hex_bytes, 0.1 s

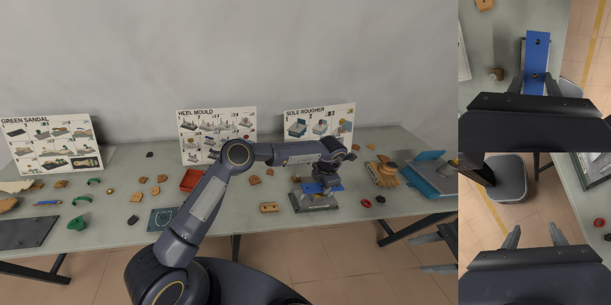R 539 533 124, -33 94 9, 27 0 96, 60. L 384 581 384, 27 96 2, 10 -1 -99, 44. Base. Camera 710, 0 71 71, 100 0 0

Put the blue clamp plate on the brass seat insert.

80080080080080080074B7F5802806800800800B15800800800
